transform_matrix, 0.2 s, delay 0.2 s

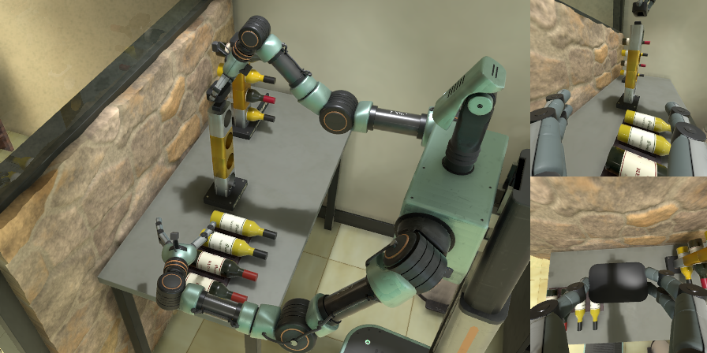R 754 -158 451, 49 4 -87, 8 -100 0, 71, tips 0 -46 145, 12 43 147, -12 43 146. L 679 192 233, 41 -90 -12, -91 -41 0, 126, tips 0 75 145, 12 -74 147, -12 -74 147. Base. Camera 69 933 1327, 32 -64 -70, -90 -44 0
right matrix: 0.866 0.083 0.493 0.754 0.073 -0.997 0.041 -0.158 0.495 0.001 -0.869 0.451; gripper: 0.071; thumb: 0.000 -0.046 0.145; index: 0.012 0.043 0.147; middle: -0.012 0.043 0.146
left matrix: 0.054 -0.911 0.410 0.679 -0.111 -0.413 -0.904 0.192 0.992 0.003 -0.123 0.233; gripper: 0.126; thumb: 0.000 0.075 0.145; index: 0.012 -0.074 0.147; middle: -0.012 -0.074 0.147
base: 0.000 0.000 0.000

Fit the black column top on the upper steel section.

right matrix: 0.866 0.093 0.492 0.756 0.082 -0.996 0.044 -0.156 0.494 0.002 -0.870 0.444; gripper: 0.057; thumb: 0.000 -0.008 0.137; index: 0.012 0.013 0.141; middle: -0.012 0.012 0.141
left matrix: 0.055 -0.911 0.409 0.679 -0.112 -0.413 -0.904 0.192 0.992 0.004 -0.124 0.233
